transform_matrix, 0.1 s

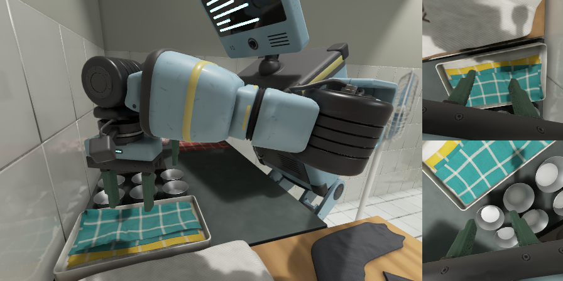R 517 27 139, 1 0 -100, 82 -58 1, 56. L 620 188 138, 0 0 -100, 82 -58 0, 55. Base. Camera 645 529 357, -46 -83 -30, -88 47 3
right matrix: 0.576 0.818 0.007 0.517 0.818 -0.576 -0.004 0.027 0.001 0.008 -1.000 0.139; gripper: 0.056
left matrix: 0.576 0.817 0.000 0.620 0.817 -0.576 -0.001 0.188 0.000 0.000 -1.000 0.138; gripper: 0.055
base: 0.000 0.000 0.000

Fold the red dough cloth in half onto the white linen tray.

right matrix: 0.576 0.818 0.008 0.517 0.818 -0.576 -0.004 0.027 0.001 0.008 -1.000 0.140
left matrix: 0.576 0.817 0.000 0.620 0.817 -0.576 0.000 0.188 0.000 0.001 -1.000 0.138
base: -0.003 0.000 -0.022
